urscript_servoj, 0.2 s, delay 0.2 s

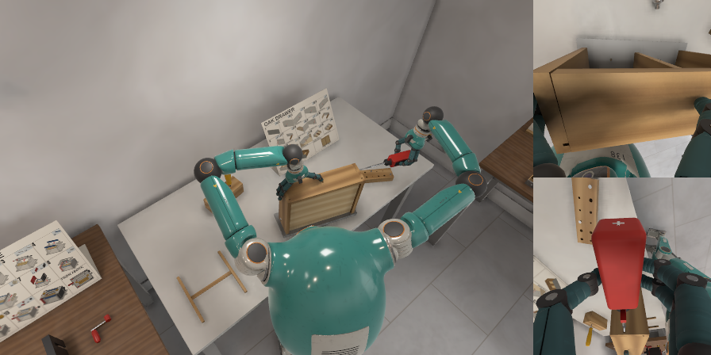R joints 92 94 -66 81 -62 97 0, 463 -443 273, -5 27 -96, -98 -20 -1, 35, tips 0 -27 145, 12 25 146, -12 25 145. L joints 117 53 -74 117 -73 78 10, 377 11 263, 4 -18 -98, 18 -97 19, 126, tips 0 92 134, 12 -91 135, -12 -91 136. Torso joints 450. Base. Camera -394 236 1403, 59 -7 -80, -14 -99 -2
servoj([1.6085, 1.6463, -1.1557, 1.4057, -1.0856, 1.7009, 0.0039]) # right
rq_move(185) # right
set_thumb([0.000, -0.027, 0.145]) # right
set_index([0.012, 0.025, 0.146]) # right
set_middle([-0.012, 0.025, 0.145]) # right
servoj([2.0473, 0.9211, -1.2939, 2.0366, -1.2679, 1.3678, 0.1816]) # left
rq_move(0) # left
set_thumb([0.000, 0.092, 0.134]) # left
set_index([0.012, -0.091, 0.135]) # left
set_middle([-0.012, -0.091, 0.136]) # left
set_torso([0.450])
set_base([0.000, 0.000, 0.0000])

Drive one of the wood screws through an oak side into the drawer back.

servoj([1.6094, 1.6500, -1.1499, 1.4394, -1.0800, 1.6923, 0.0337]) # right
rq_move(215) # right
set_thumb([0.000, 0.016, 0.121]) # right
set_index([0.012, -0.011, 0.128]) # right
set_middle([-0.012, -0.011, 0.128]) # right
servoj([2.0499, 0.9168, -1.2968, 2.0345, -1.2667, 1.3738, 0.1811]) # left
set_thumb([0.000, 0.089, 0.136]) # left
set_index([0.012, -0.090, 0.135]) # left
set_middle([-0.012, -0.091, 0.135]) # left
set_base([0.000, 0.000, 0.0003])
